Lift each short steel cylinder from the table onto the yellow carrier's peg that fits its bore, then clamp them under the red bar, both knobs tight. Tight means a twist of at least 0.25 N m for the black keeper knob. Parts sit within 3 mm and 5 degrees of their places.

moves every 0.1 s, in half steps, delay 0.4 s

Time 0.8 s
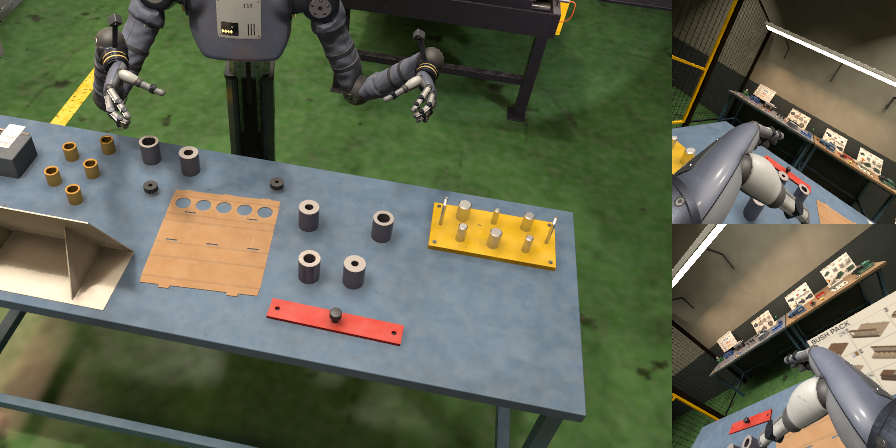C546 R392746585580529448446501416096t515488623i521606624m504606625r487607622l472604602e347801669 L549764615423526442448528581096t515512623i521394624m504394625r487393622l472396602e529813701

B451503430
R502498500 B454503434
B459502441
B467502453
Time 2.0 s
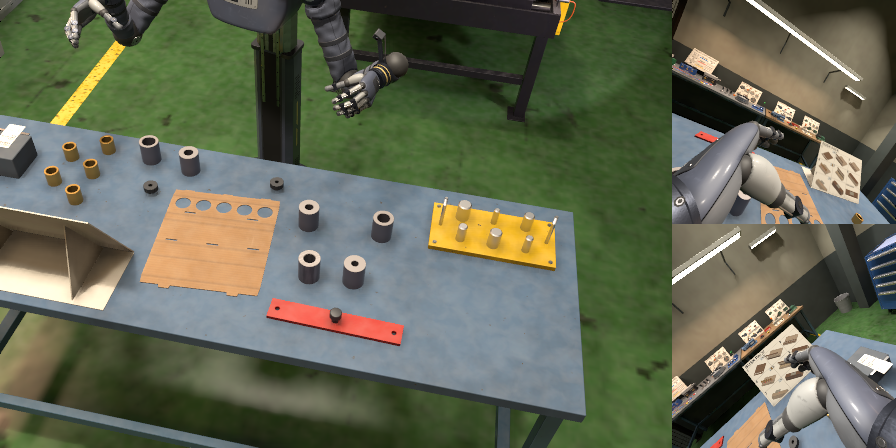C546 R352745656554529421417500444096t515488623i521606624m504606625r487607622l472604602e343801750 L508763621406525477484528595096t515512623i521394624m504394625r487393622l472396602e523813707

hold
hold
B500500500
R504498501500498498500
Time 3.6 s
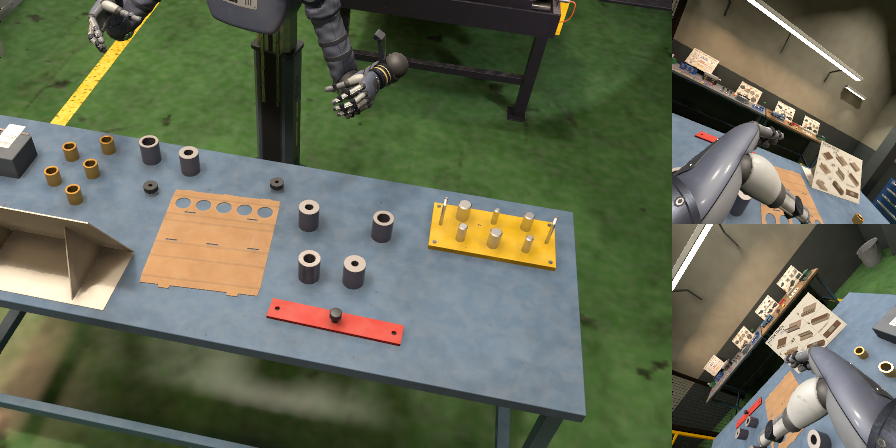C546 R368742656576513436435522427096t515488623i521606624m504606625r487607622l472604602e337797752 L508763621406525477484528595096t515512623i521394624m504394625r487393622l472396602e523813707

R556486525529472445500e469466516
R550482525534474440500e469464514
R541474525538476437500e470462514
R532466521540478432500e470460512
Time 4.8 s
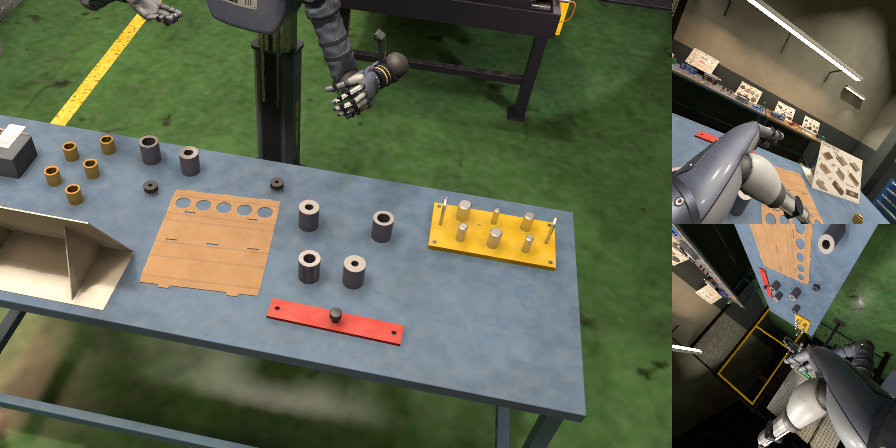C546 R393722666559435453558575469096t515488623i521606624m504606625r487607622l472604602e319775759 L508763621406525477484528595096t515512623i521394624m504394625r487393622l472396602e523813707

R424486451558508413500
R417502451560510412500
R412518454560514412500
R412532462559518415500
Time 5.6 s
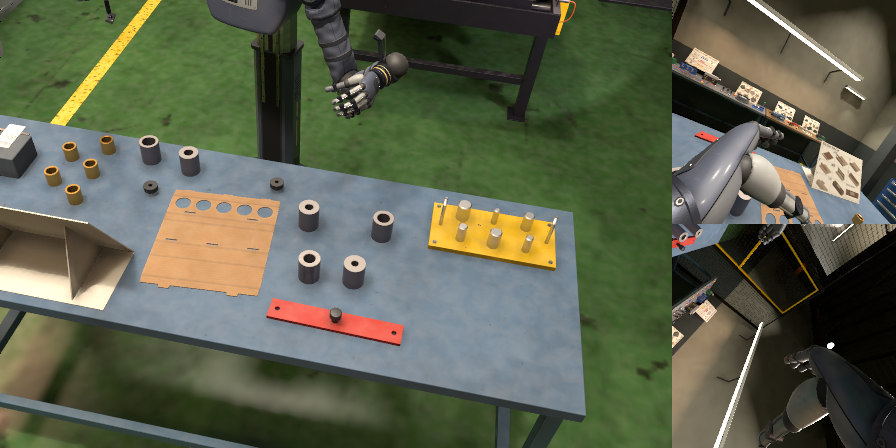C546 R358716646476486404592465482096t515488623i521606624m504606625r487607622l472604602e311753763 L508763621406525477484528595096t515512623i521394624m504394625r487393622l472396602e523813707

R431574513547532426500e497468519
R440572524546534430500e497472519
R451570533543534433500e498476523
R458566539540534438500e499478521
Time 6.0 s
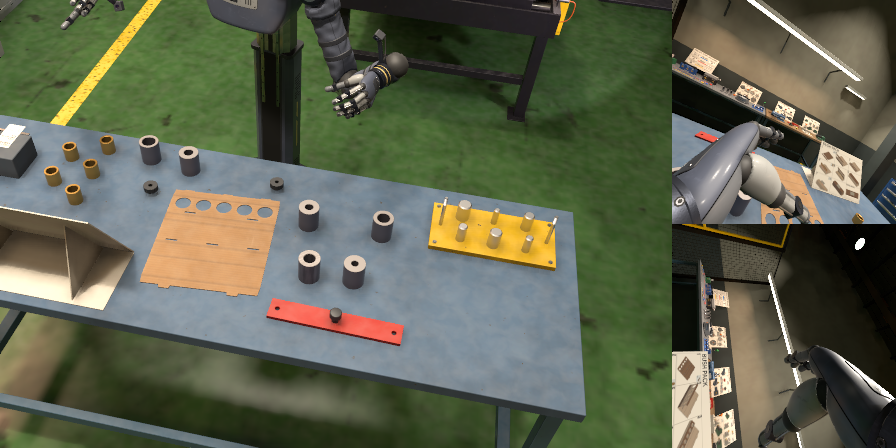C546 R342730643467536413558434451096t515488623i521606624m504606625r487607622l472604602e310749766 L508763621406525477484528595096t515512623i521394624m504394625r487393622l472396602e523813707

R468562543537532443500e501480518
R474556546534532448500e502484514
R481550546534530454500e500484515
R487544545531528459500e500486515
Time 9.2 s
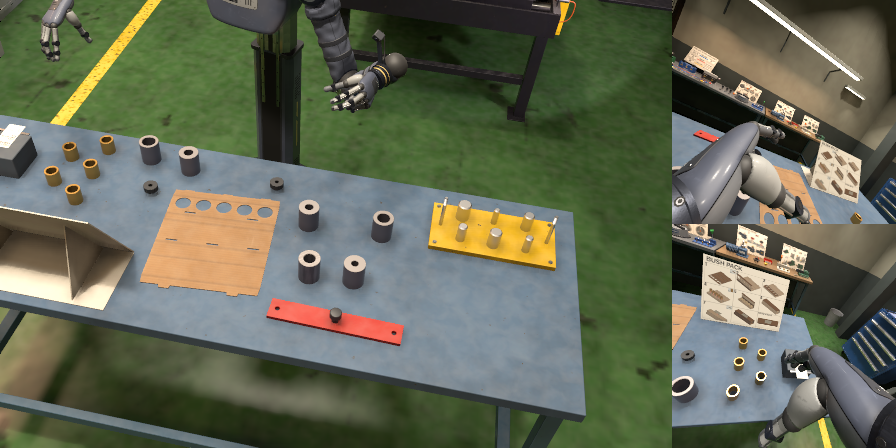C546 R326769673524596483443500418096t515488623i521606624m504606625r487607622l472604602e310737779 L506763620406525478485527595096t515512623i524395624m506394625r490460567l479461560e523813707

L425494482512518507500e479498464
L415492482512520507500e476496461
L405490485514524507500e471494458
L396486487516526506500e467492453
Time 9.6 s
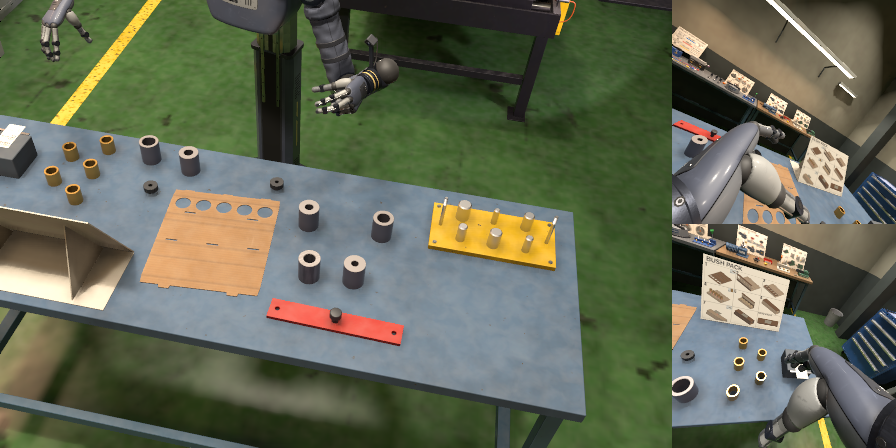C546 R326769673524596483443500418096t515488623i521606624m504606625r487607622l472604602e310737779 L496763618403521487492522597096t515512623i524395624m506394625r490460566l479461560e520813703

L387482494516526504500e465490451
L380480499517526502500e464488449
L371476506516528498500e461482446
L368474515515528494500
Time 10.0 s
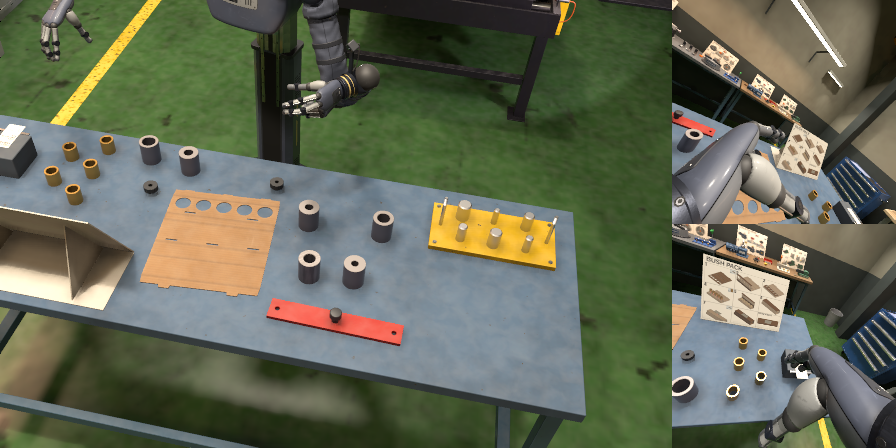C546 R326768673524596483443500418096t515488623i521606624m504606625r487607622l472604602e310737779 L477761615401516506508512599096t515512623i524395624m506394625r490460566l479461560e514812694

L366474524515528492500
L364476534515528488500
L364476543514526482500
L369480552511524479500e459458442
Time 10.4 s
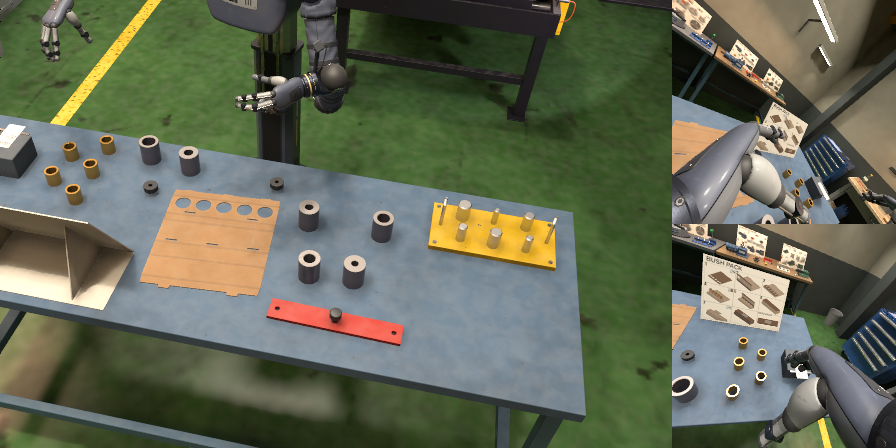C546 R326768673524596483443500418096t515488623i521606624m504606625r487607622l472604602e310737779 L450756616405513528528500596096t515512623i524395624m506394625r490460566l479461560e506809683

L375484559508522475500e463454445
L382492563505518472500e462450448
L391500565502516468500e461448450
L399508567500512467500e461444452
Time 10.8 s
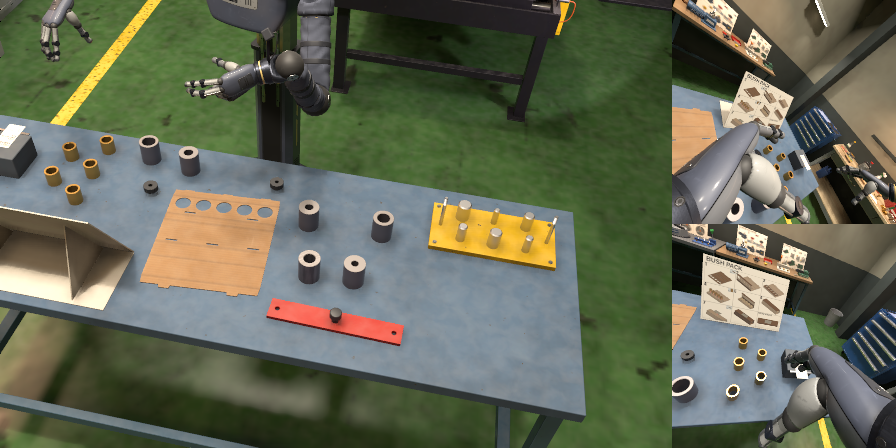C546 R326769673524596483443500418096t515488623i521606624m504606625r487607622l472604602e310737779 L418751626416520551548484586096t515512623i524395624m506394625r490460566l479461560e494801668

L409514564497506466500e462442456
L421524561493502465500e465440461
L433530554489500464500e466438465
L445536545487496464500e469438469
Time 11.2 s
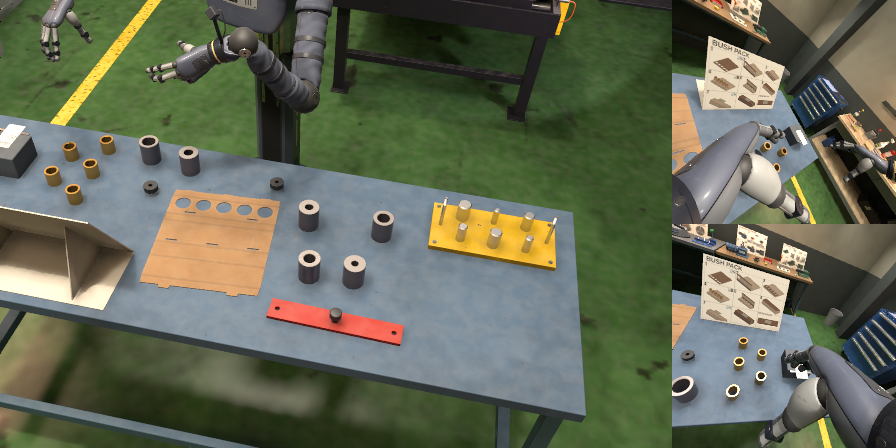C546 R326769673524596483443500418096t515488623i521606624m504606625r487607622l472604602e310737779 L397751639428534561554472580096t515512623i524395624m506394625r490460566l479461560e488792660

L456540536485492467500e472438472
L463544526482488470500e475438475
L473544515479486472500e476440479
L483542504479486472500e481438480
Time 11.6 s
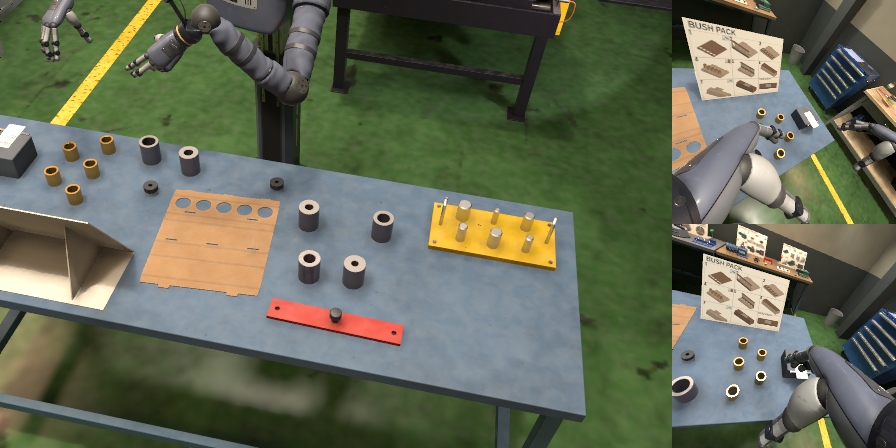C546 R326769673524596483443500418096t515488623i521606624m504606625r487607622l472604602e310737779 L381757651441556559546463581096t515512623i524395624m506394625r490460566l479461560e480779651

L490540494477484475500e482442484
L497536486476484479500e486444487
L499532482477484483500e487450491
L504528476478484485500e490452492
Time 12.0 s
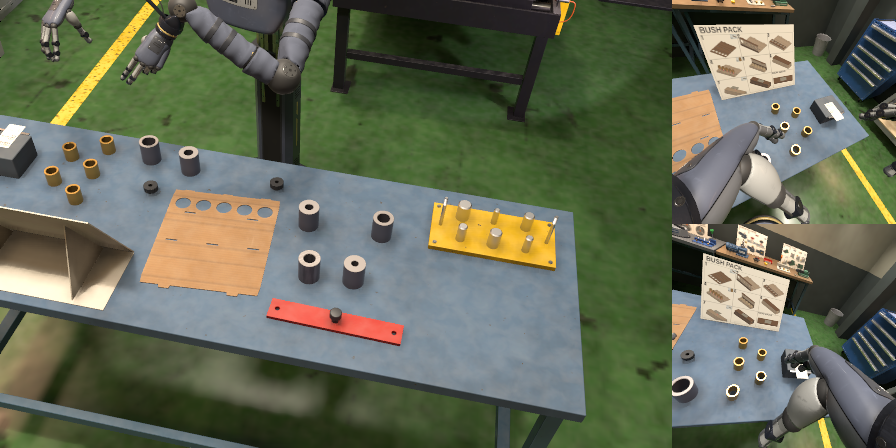C546 R326769673524596483443500418096t515488623i521606624m504606625r487607622l472604602e310737779 L374768656451575545530466589096t515512623i524395624m506394625r490460566l479461560e474766646

L506524476478486487500e490456494
L508518475481486488500e491460496
L508514475483488490500e493466498
L508510475483490492500e494474500
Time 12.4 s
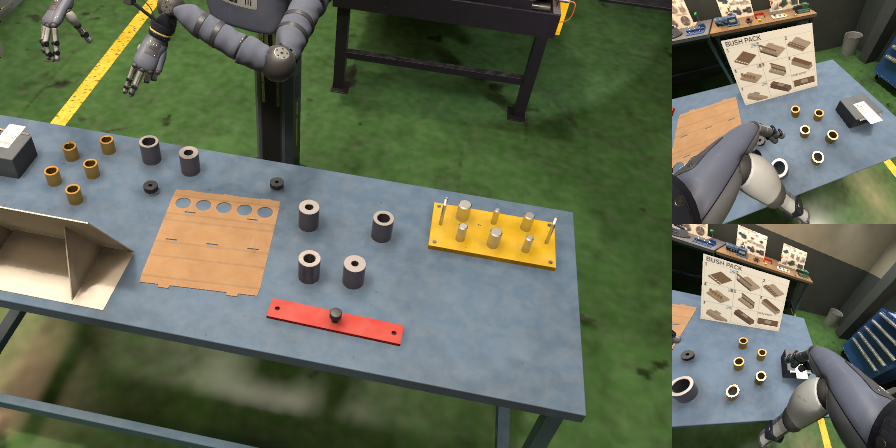C546 R326769673524596483443500418096t515488623i521606624m504606625r487607622l472604602e310737779 L373776652459588525514479597096t515512623i524395624m506394625r490460566l479461560e471754643

L509508479486492493500e496476499
L508506483489492497500e498480499
L505504488493494498500
L502500493
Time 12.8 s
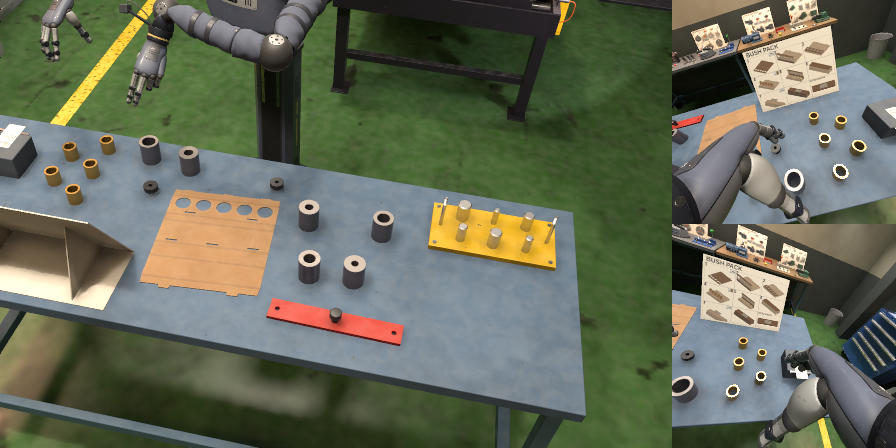C546 R326768673524596483443500418096t515488623i521606624m504606625r487607622l472604602e310737779 L375780645465593508504492600096t515512623i524395624m506394625r490460566l479461560e469746642

L501500498498500499500
hold
L500500502500500500500
hold
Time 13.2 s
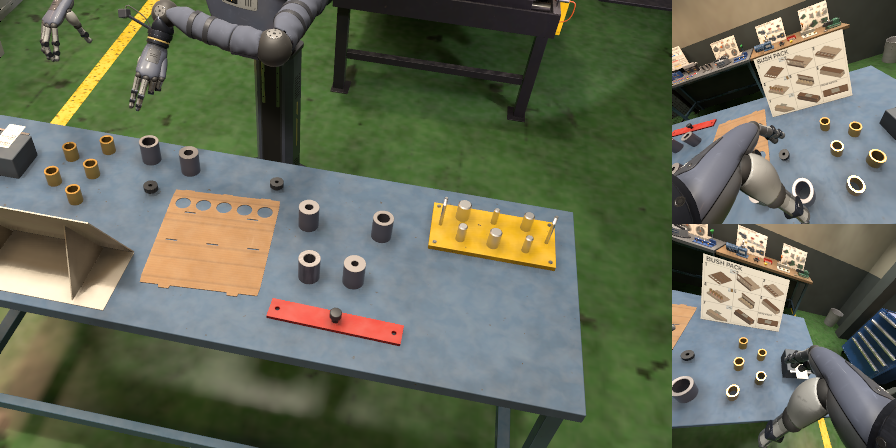C546 R326769673524596483443500418096t515488623i521606624m504606625r487607622l472604602e310738779 L376781642467595500498499600096t515512623i524395624m506394625r490460566l479461560e469742642

Re500494500 Le500500500
R500508500 L500508500
R500522500e500518500 L500522500e500522500
R502540500e500542498 L500540500e500540500
R500552500e500550498 L500550500e500550500
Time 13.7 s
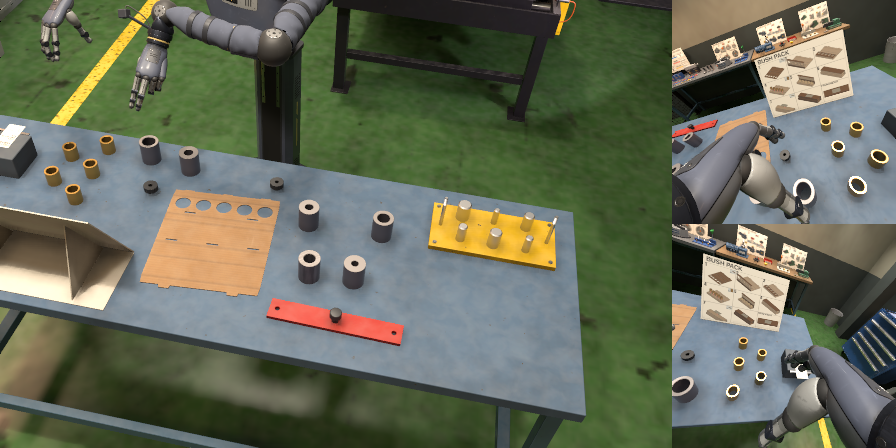C546 R326769673524596483443500418096t515488623i521606624m504606625r487607622l472604602e310738779 L376781642468595499498500600096t515512623i524395624m506394625r490460566l479461560e468742642

R500556498e500548500 L500556498e502552500
R500550500e500548500 L500552500e502550500
R500546502e500546500 L502546500e500546500
R500544502e500544500 L500542502e500544500
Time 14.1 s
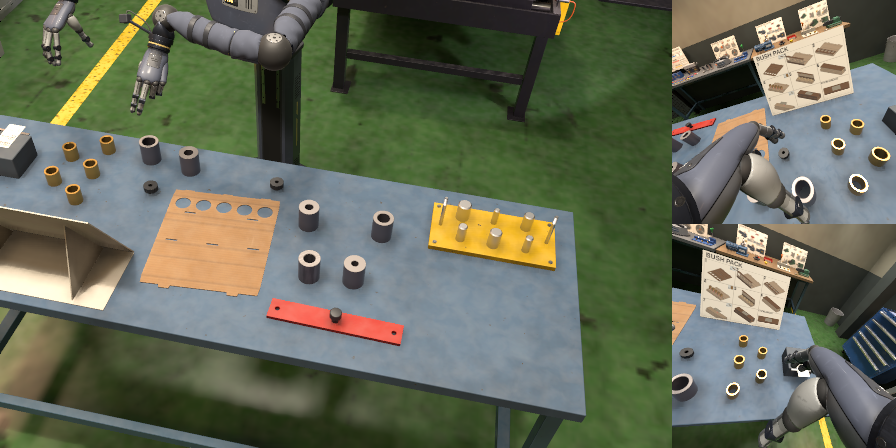C546 R326773673524596483443500418096t515488623i521606624m504606625r487607622l472604602e310742779 L377786642468595500498500600096t515512623i524395624m506394625r490460566l479461560e468746642

R500544500e500544500 L500544500e500544500
R500536500e500542498 L500538500e500540500
R500522500e499534496 L500524500e500530500
hold
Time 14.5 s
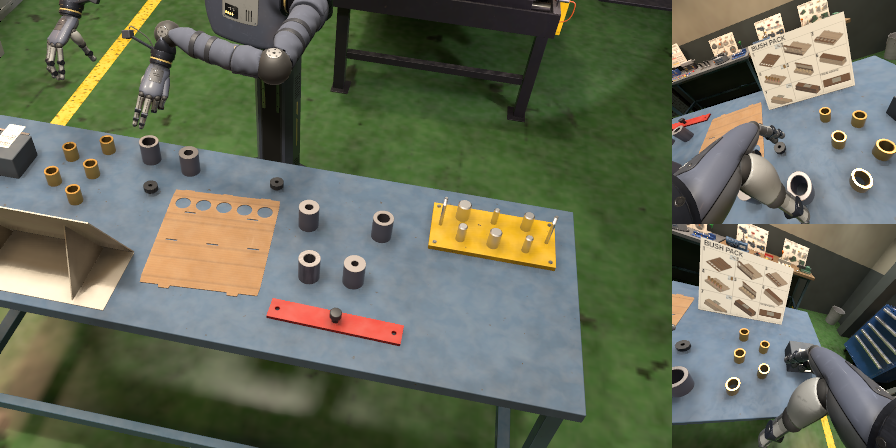C546 R326785673524596483443500418096t515488623i521606624m504606625r487607622l472604602e310752780 L376797641468595500498500600096t515512623i524395624m506394625r490460566l479461560e468757642

R502500500
hold
hold
R500502500
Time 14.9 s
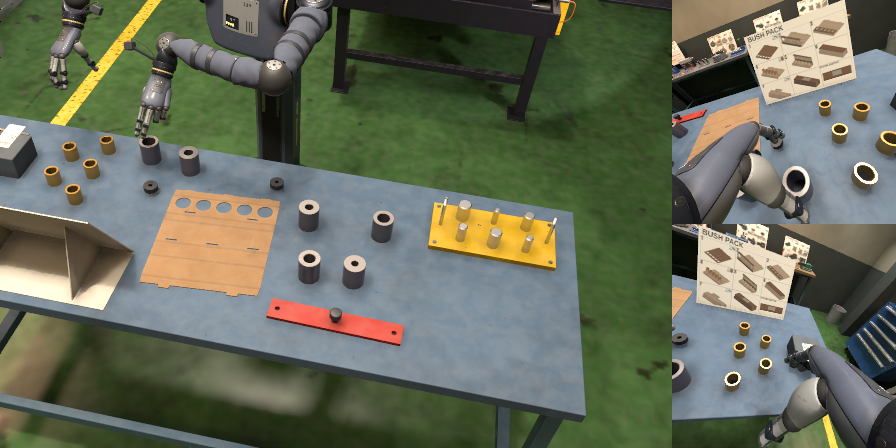C546 R326793673524596483443500418096t515488623i521606624m504606625r487607622l472604602e310761779 L376805641468595500498500600096t515512623i524395624m506394625r490460566l479461560e468766642

L500506500t500494501i500508501m500507500
L502520500t500488501m500512500
L502536500t500492501i500507501m500512500
L502550500t500494500i500505500m500505500
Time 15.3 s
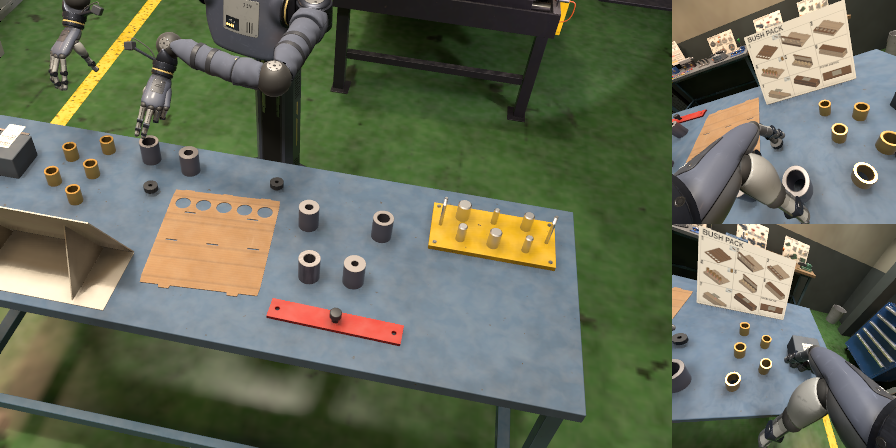C546 R326792673524596483443500418096t515488623i521606624m504606625r487607622l472604602e310761779 L376805642468595499498500600096t515512623i524395624m506394625r490460566l479461560e468766642

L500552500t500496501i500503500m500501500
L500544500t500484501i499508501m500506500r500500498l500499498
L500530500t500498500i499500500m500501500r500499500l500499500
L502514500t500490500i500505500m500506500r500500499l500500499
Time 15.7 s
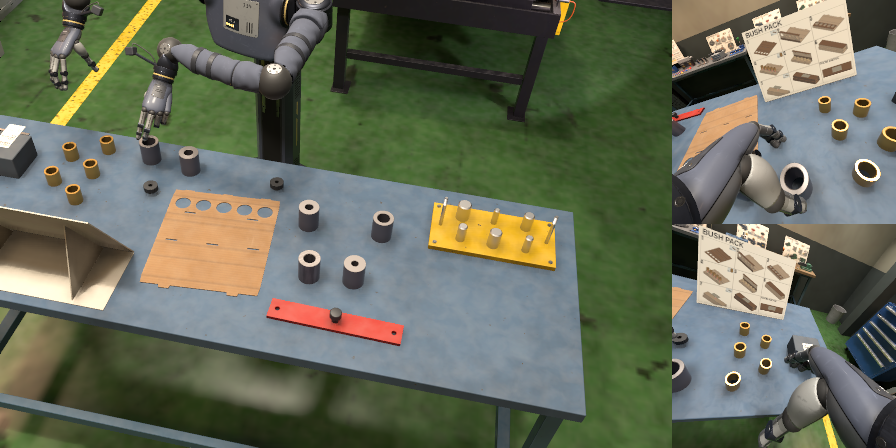C546 R326793673524596483443500418096t515488623i521606624m504606625r487607622l472604602e310761779 L376811642468595500499500600083t515502624i524403626m506406625r490460566l479461560e469768642

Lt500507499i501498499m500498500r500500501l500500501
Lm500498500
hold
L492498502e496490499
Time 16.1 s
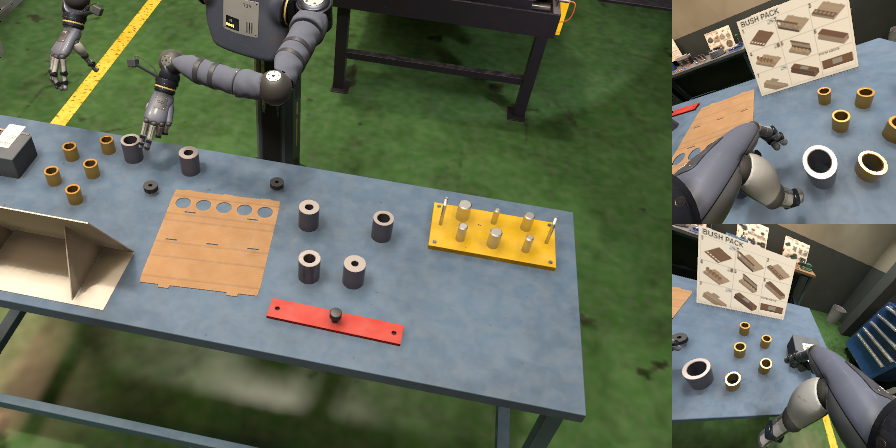C546 R326793673524596483443500418096t515488623i521606624m504606625r487607622l472604602e310761779 L376819641468595499498500600071t515494625i523408626m506409625r490459565l479461559e469774643

L474496503500502500500
L455494503500506500500
L437496506500508500500
L433498505500510500500
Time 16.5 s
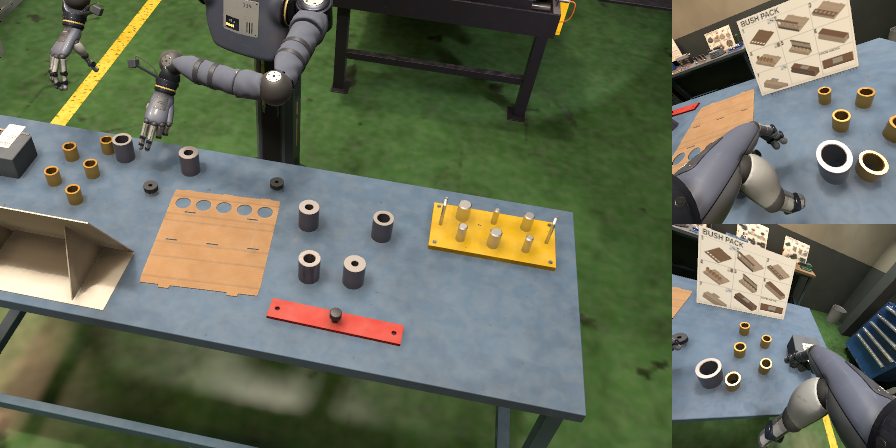C546 R326793673524596483443500418096t515488623i521606624m504606625r487607622l472604602e310761779 L376819641468595500498500600077t515499624i524407625m506407625r490460566l478461560e468773643

L444500506
L462500504499504502500
L482500502
L496498501500500500500
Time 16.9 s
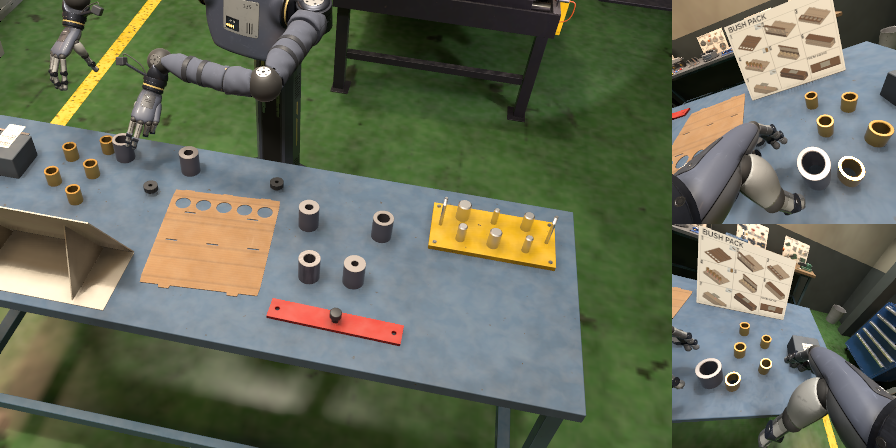C546 R326793673524596483443500418096t515488623i521606624m504606625r487607622l472604602e310761779 L366818642468595501503500600077t515499624i524407625m506407625r490460566l478461560e462772645

L502498500
hold
hold
L494514500t500497500i500503500m500502500
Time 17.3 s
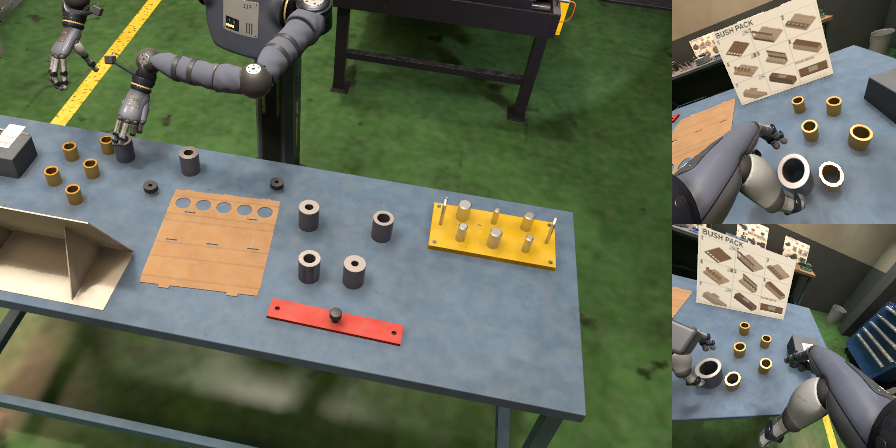C546 R326793673524596483443500418096t515488623i521606624m504606625r487607622l472604602e310761779 L359818643468595502506500600077t515499624i524407625m506407625r490460566l478461560e455773648

L488528501t500489500i500512500m500511500e493506506
L490536501t500488500i500513500m500512500
L498534499t500488500i500513500m500512500
L500534500t500489500i500512500m500512500
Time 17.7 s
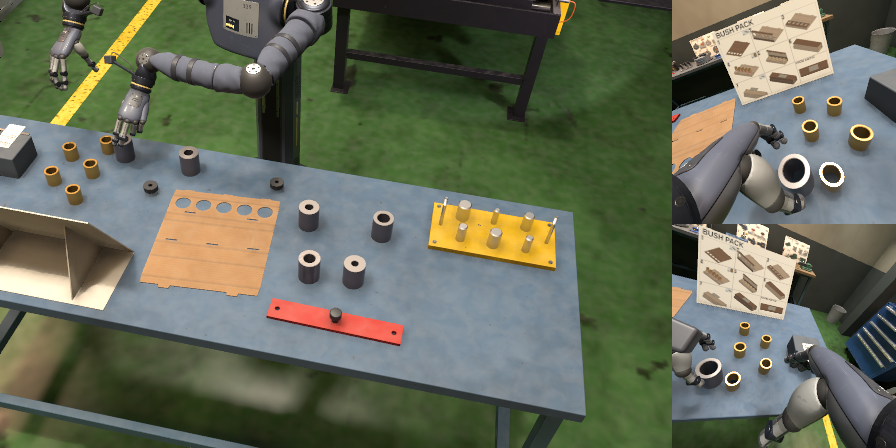C546 R326793673524596483443500418096t515488623i521606624m504606625r487607622l472604602e310761779 L359818643468595502506500600077t515499624i524407625m506407625r490460566l478461560e455773648

L502530500t500502500i500512500m500512500
L502520501t500494499i499502499m500502499
Lt501476496i498508498m500508497r500500498l501500498
Lt503458489i497514496m500513494r500500497
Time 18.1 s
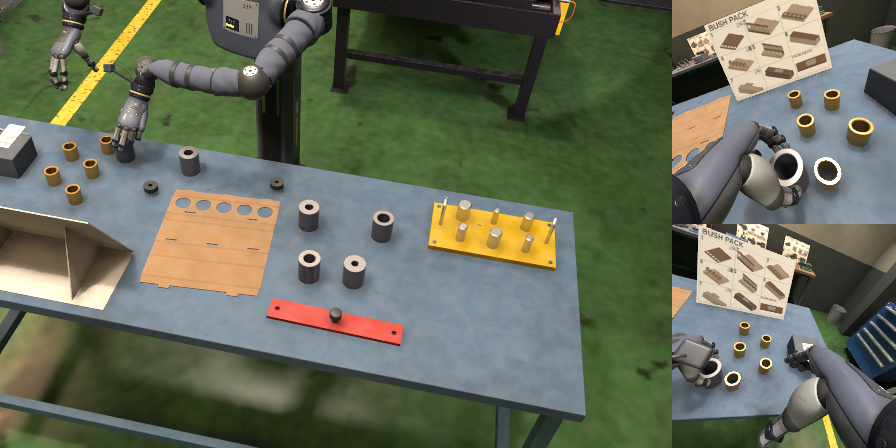C546 R326793673524596483443500418096t515488623i521606624m504606625r487607622l472604602e310762779 L357826643468595502506500600051t515488625i524422625m506421626r490460566l478461560e453776650

Lt503456487i498518496m500517494l501500497
Lt503456486i498522495m500521494r500500497
Lr500500497l501500498
Ll501500498
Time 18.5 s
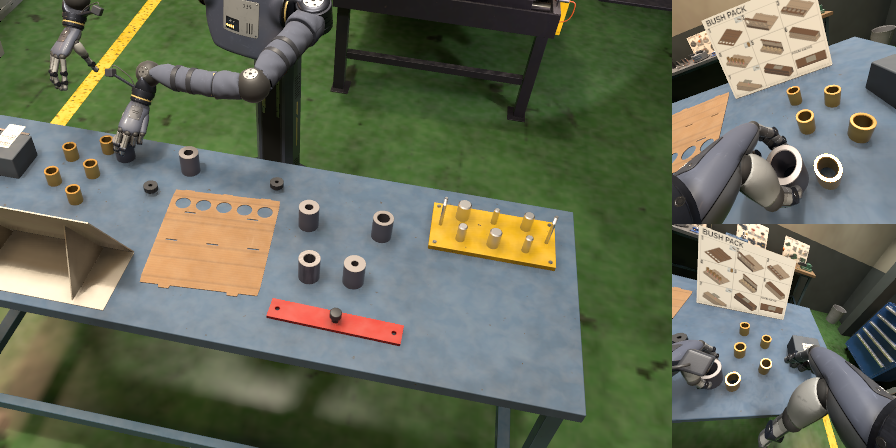C546 R326793673524596483443500418096t515488623i521606624m504606625r487607622l472604602e310762779 L357828643468595502506500600049t516487624i524424625m506422625r490460564l479461558e453778650

L500502498r500500497l500500498
L500498498
L500494498r500500497l500500498
L500478498
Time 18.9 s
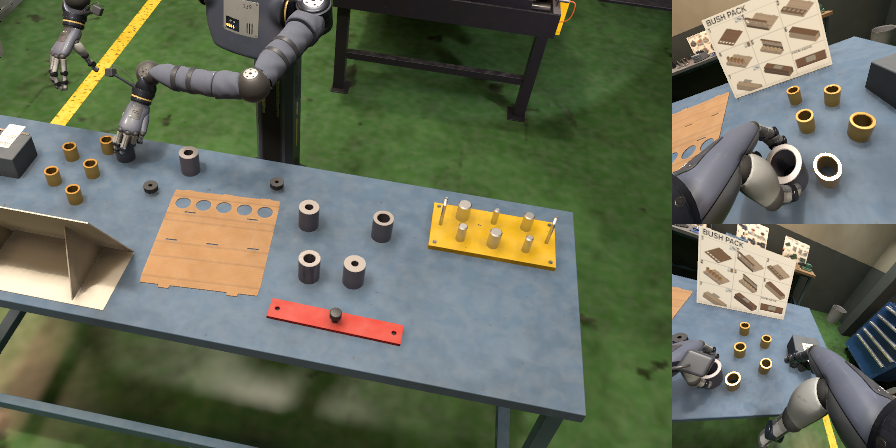C546 R326793673524596483443500418096t515488623i521606624m504606625r487607622l472604602e310762779 L357828643468595502506500600048t516486624i525424625m507422625r490460561l479461556e453778650

L500458500r500499498l500499498
L500448500
L502452501e504470493
L502466501t507457486m499522493r499499499l500499499e503478495
Le502494500
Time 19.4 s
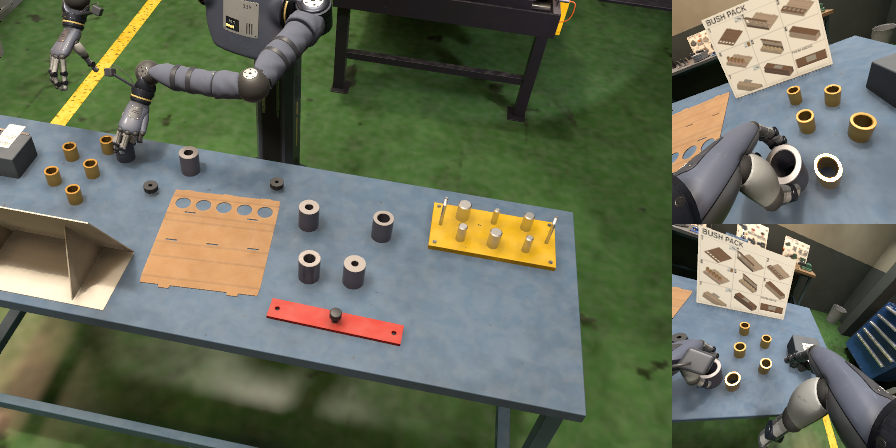C546 R326793673524596483443500418096t515488623i521606624m504606625r487607622l472604602e310762779 L357828643468595502505500600048t514486624i525424625m507422625r490460558l479461553e453777650

hold
Lr500498499l500499499
L502490501
L502468501
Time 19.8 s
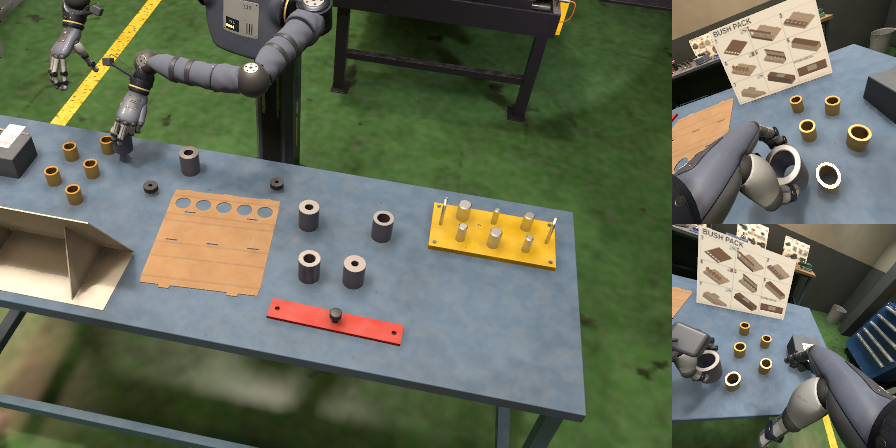C546 R326793673524596483443500418096t515488623i521606624m504606625r487607622l472604602e310761779 L357819643468595502506500600048t514486624i525424625m506422626r490459557l478459552e453772649

L506442500
L518418498500498502500e511454487
Re502500500 L533406494500496500500e524446481
L557414488500494500500e542460477
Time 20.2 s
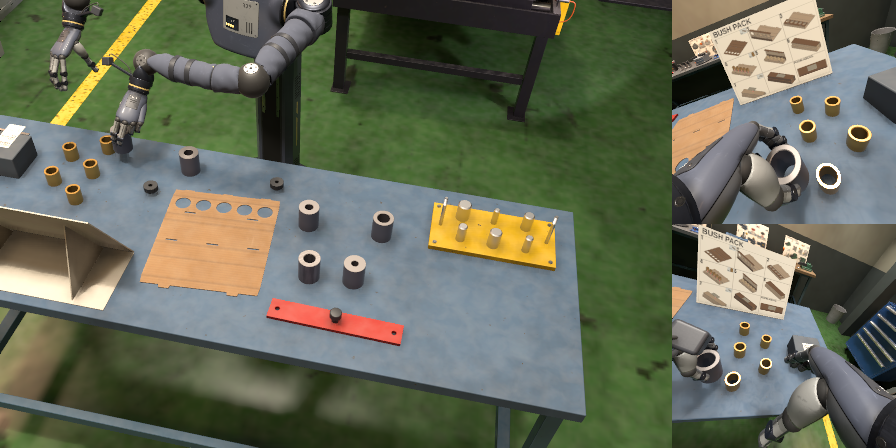C546 R326793673524596483443500418096t515488623i521606624m504606625r487607622l472604602e310761779 L357819643468595502506500600048t515486624i525424625m506422626r490457556l478458551e453773649

L579432484500492500500e561468470
L596460480500492500500e577484468
L602476478500492500500e585494470
L606490477502490500500e591500475
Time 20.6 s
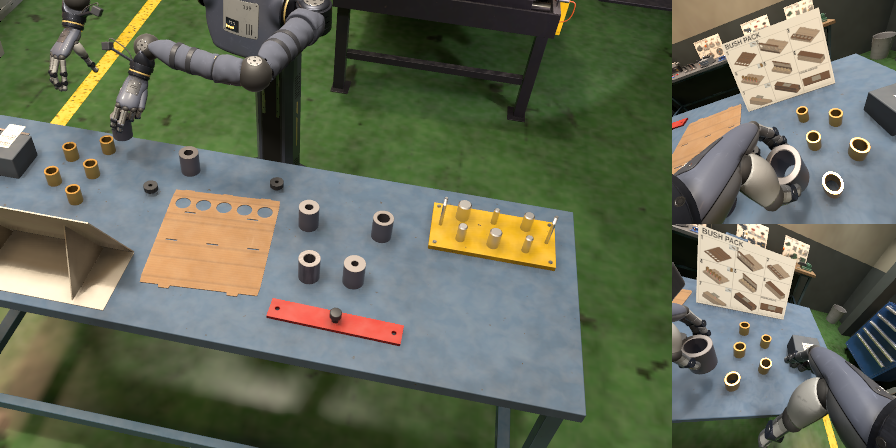C546 R326793673524596483443500418096t515488623i521606624m504606625r487607622l472604602e310761779 L362801642468595501504500600048t515486624i525424625m506422625r490457556l478458551e459763645

L606494477501490498500e592500481
L606496477501490498500e594500487
L606498479500490500500t506456486i496522495e599502493
L608498479500488500500e598502498
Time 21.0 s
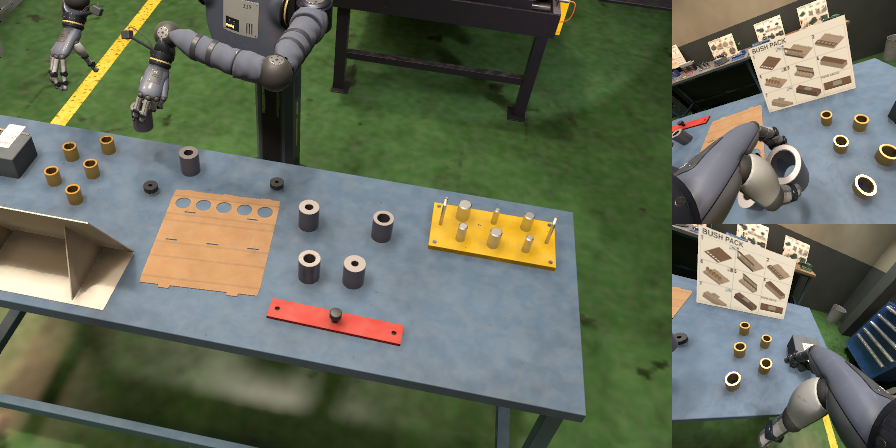C546 R326793673524596483443500418096t515488623i521606624m504606625r487607622l472604602e310761779 L379795638467594499498500600048t515486624i525424625m506422626r490457556l478458551e471761641

L606496477501488498500e596500504
L604496478501490498500e598500512
L604496478500490500500e602502520
L604498480500488500500e601500526
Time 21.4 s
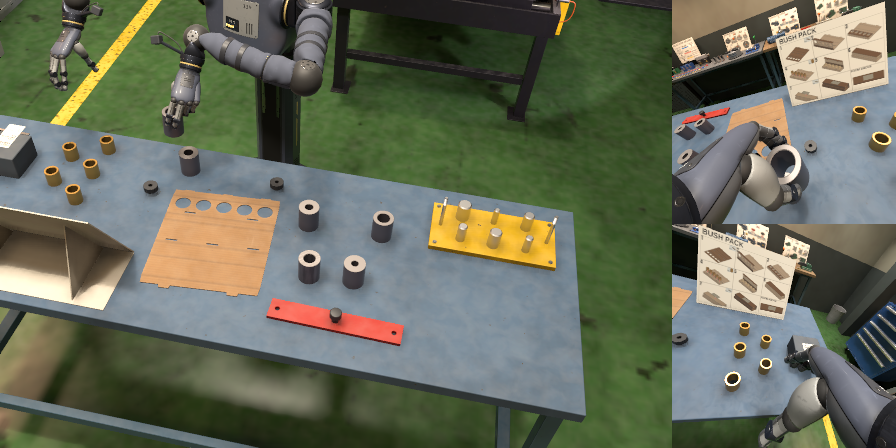C546 R326793673524596483443500418096t515488623i521606624m504606625r487607622l472604602e310761779 L402794633467595497491500600048t515486624i525424625m506422626r490457556l478458551e492761638

L604496480501488498500
L604496480501488498500
L604496480500488498500
L604496480500488500500t503457486i498523494
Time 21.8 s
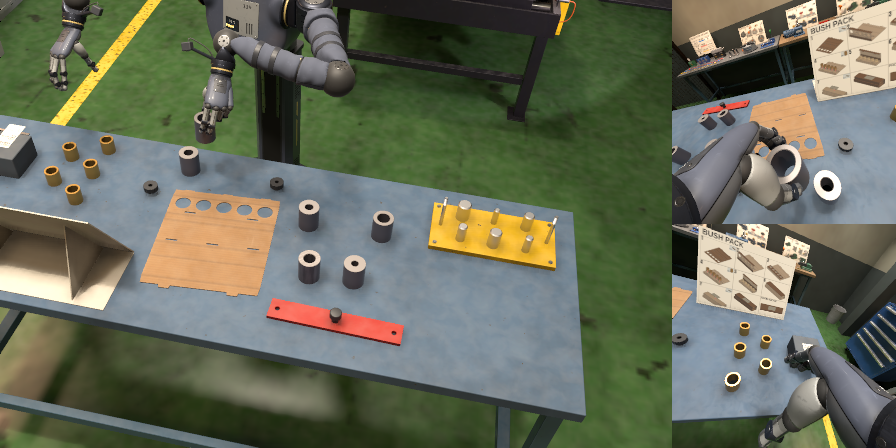C546 R326793673524596483443500418096t515488623i521606624m504606625r487607622l472604602e310761779 L424795627468595495483499598048t517486624i523423625m506422626r490457556l478458551e514762640

L604494478502486500500
L604494478501486498500
L604494478500488498500
L602496480500488500500
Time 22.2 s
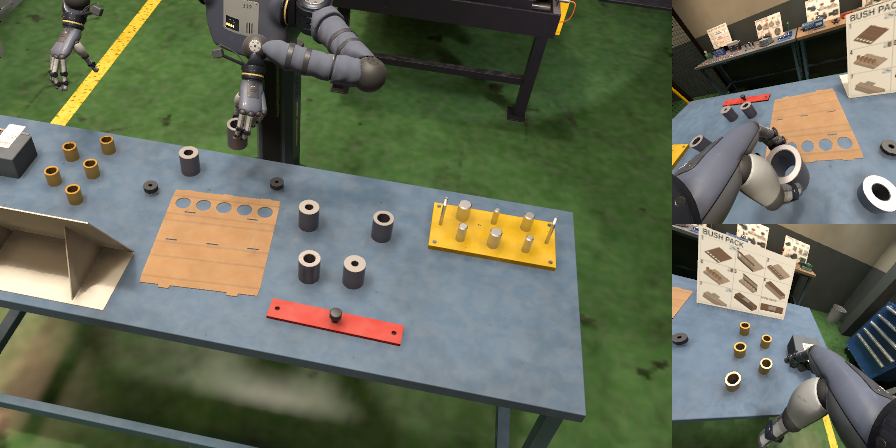C546 R326793673524596483443500418096t515488623i521606624m504606625r487607622l472604602e310761779 L450795622469595492473499596048t517486624i523423625m506422626r490457556l478458551e540763652

L602496480500488500500
L604494480500488498500
L604494480500488498500
L604496478500488500500
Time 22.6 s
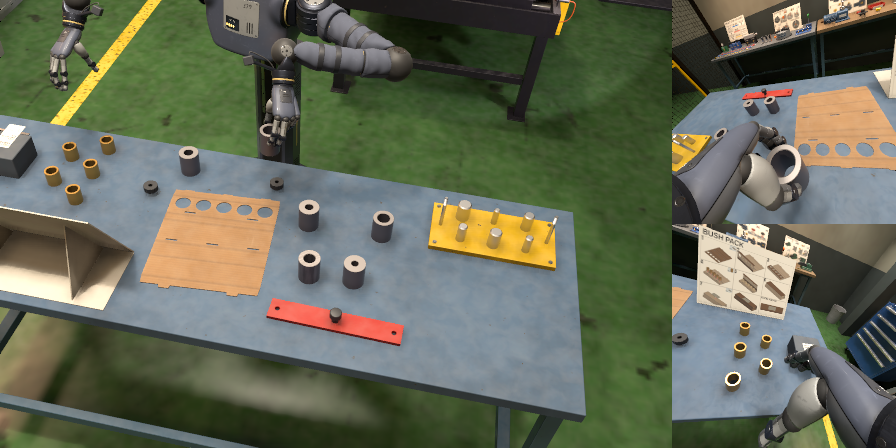C546 R326793673524596483443500418096t515488623i521606624m504606625r487607622l472604602e310761779 L472795617471595490464499593048t516486624i524423625m506422626r490457556l478458551e557762667

L602496478500488500500e536492567
L602494478500488498500e528496561
L602494480500488498500e523496556
L604494480500488500500t503457486e520498553
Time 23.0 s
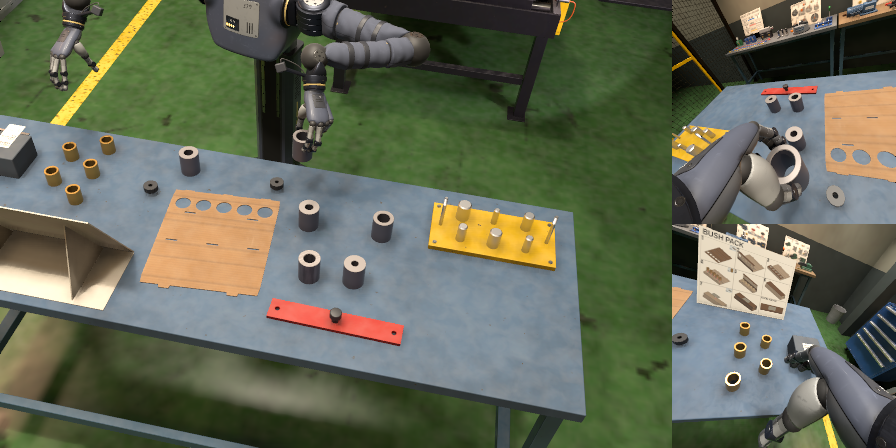C546 R326793673524596483443500418096t515488623i521606624m504606625r487607622l472604602e310761779 L492795613472595488456499590048t516486624i524423625m506422626r490457556l478458551e566760679

L604494480500490500500
L602494478500490498500
L602496478500490498500
L602494478500490500500
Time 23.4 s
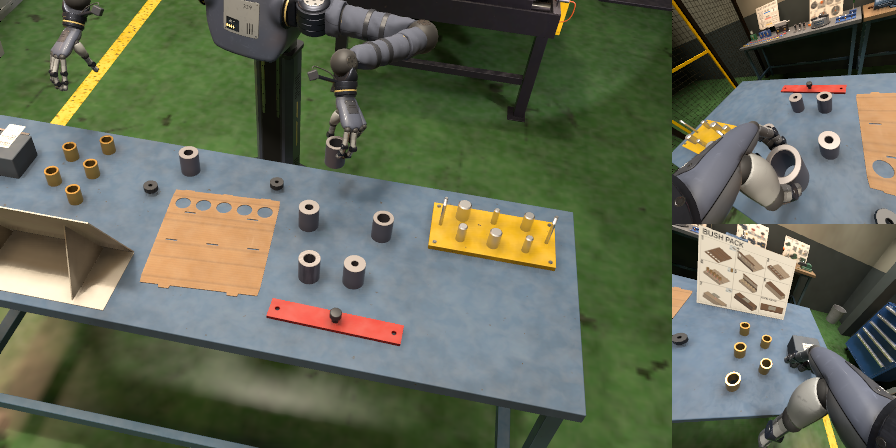C546 R326793673524596483443500418096t515488623i521606624m504606625r487607622l472604602e310761779 L517795607473595486448498585048t516486624i524424625m506422626r490457556l478458551e573758696

L602494480500490500500
L602494480500490498500
L602494480500492498500e501504506
L602494478498494499500e500506500
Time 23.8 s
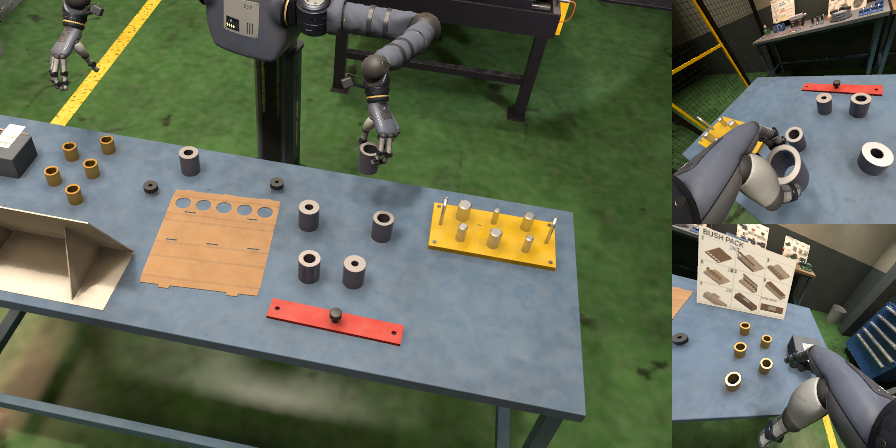C546 R326793673524596483443500418096t515488623i521606624m504606625r487607622l472604602e310761779 L540795602475595484442498581048t515486624i524424625m506422626r490457556l478458551e574757703

L602494478500494498500e498504492
L602496478500496500500e497504480
L602496478
L602504480
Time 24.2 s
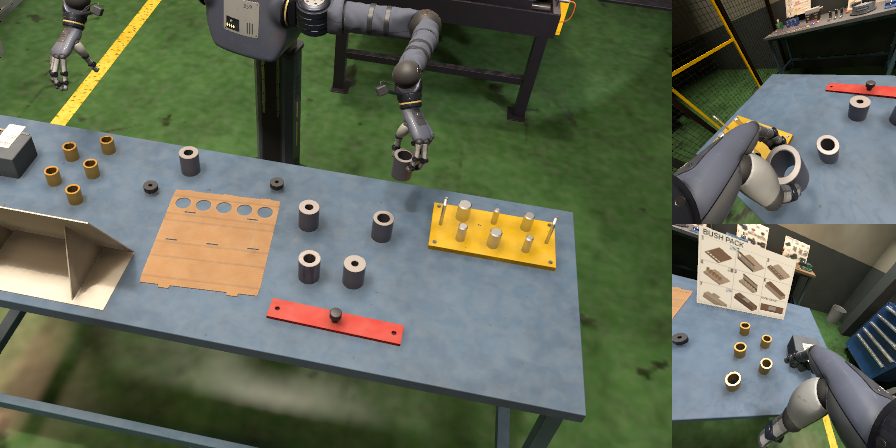C546 R326793673524596483443500418096t515488623i521606624m504606625r487607622l472604602e310761779 L559795597476596483437498578048t515486624i524424625m506422626r490457556l478458551e575757704

L596516482
L580538484
L561556487
L535556493
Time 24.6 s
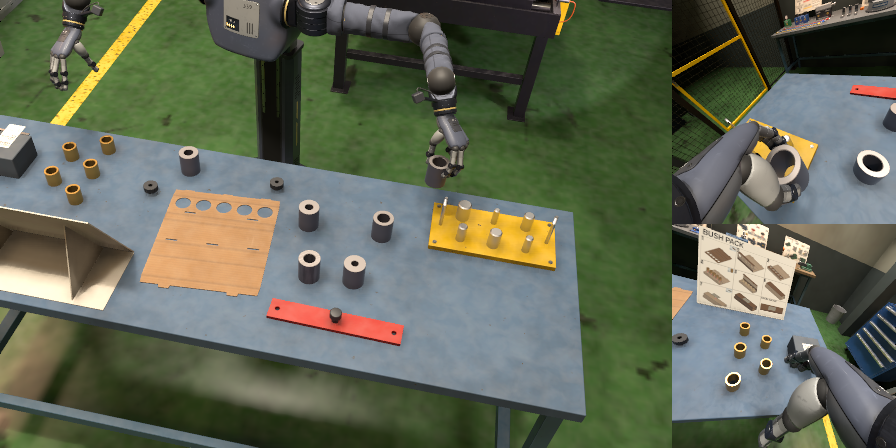C546 R326792673524596483443500418096t515488623i521606624m504606625r487607622l472604602e310761779 L582795592476595482436498576048t515486624i524424625m506422626r490457556l478458551e574758700

L512542499
L500520502
L497502503
L497494503
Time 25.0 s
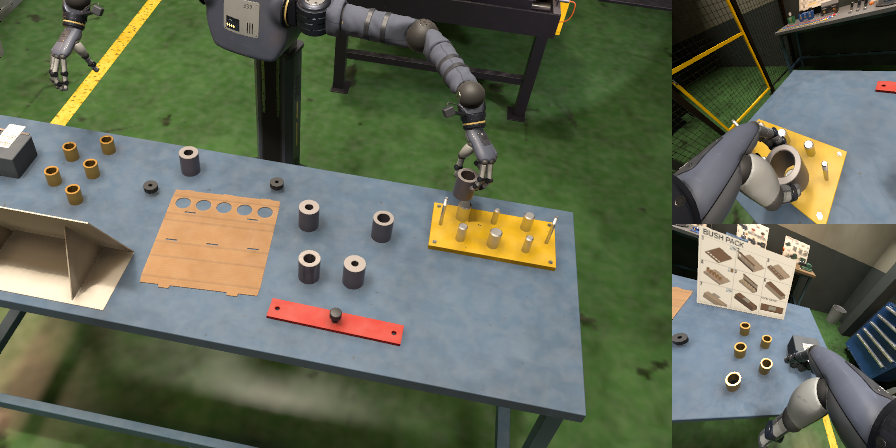C546 R326793673524596483443500418096t515488623i521606624m504606625r487607622l472604602e310761779 L600804588476595482436498576048t515486624i524424625m506422626r490457556l478458551e572759693

hold
hold
hold
L497492503
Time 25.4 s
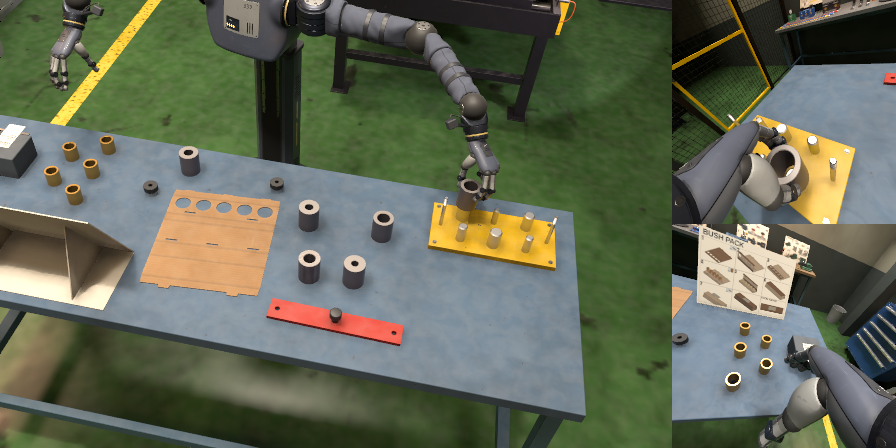C546 R326793673524596483443500418096t515488623i521606624m504606625r487607622l472604602e310761779 L602811588476595482435498576048t515486624i524424625m506422626r490457556l478458551e571760691

L497490505
hold
hold
hold
